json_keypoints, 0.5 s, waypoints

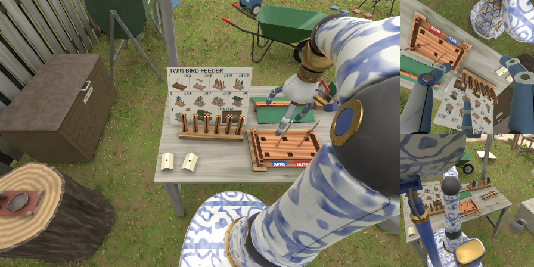R 397 -119 1160, 0 0 -100, 0 100 0, 112, tips 0 -44 153, 64 37 147, -64 37 147. Base. Head 0 54. Camera 13 151 1593, 59 0 -81, 0 -100 0
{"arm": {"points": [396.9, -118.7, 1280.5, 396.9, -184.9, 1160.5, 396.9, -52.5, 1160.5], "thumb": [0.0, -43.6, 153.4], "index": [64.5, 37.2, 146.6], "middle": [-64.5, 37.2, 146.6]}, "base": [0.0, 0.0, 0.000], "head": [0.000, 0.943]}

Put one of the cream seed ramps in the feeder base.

{"arm": {"points": [396.9, -118.7, 1280.5, 396.9, -173.4, 1160.5, 396.9, -64.0, 1160.5], "thumb": [0.0, 15.0, 122.5], "index": [63.5, 36.6, 146.7], "middle": [-63.5, 36.6, 146.7]}, "base": [-0.1, 0.1, 0.000], "head": [0.002, 0.943]}
